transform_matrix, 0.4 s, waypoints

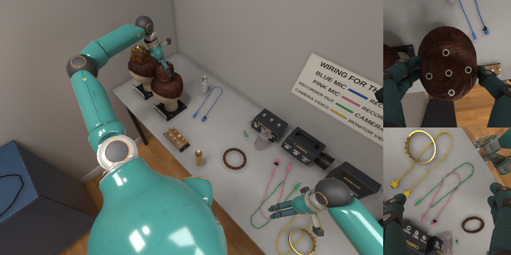R 361 -225 215, 0 0 -100, -77 64 0, 126, tips 0 -75 146, 12 74 147, -12 74 147. L 448 583 301, 20 -5 -98, -20 -98 1, 82, tips 0 52 146, 12 -47 147, -12 -48 147. Base. Camera 38 -101 948, 35 43 -84, 74 -68 -4
right matrix: -0.643 -0.766 0.002 0.361 -0.766 0.643 -0.003 -0.225 0.001 -0.004 -1.000 0.215; gripper: 0.126; thumb: 0.000 -0.075 0.146; index: 0.012 0.074 0.147; middle: -0.012 0.074 0.147
left matrix: 0.959 -0.202 0.198 0.448 -0.196 -0.979 -0.052 0.583 0.205 0.011 -0.979 0.301; gripper: 0.082; thumb: 0.000 0.052 0.146; index: 0.012 -0.047 0.147; middle: -0.012 -0.048 0.147
base: 0.000 0.000 0.000

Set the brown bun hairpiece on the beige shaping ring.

left matrix: 0.933 -0.203 0.297 0.443 -0.190 -0.979 -0.072 0.584 0.305 0.011 -0.952 0.297; gripper: 0.079; thumb: 0.000 0.050 0.146; index: 0.012 -0.046 0.147; middle: -0.012 -0.047 0.147
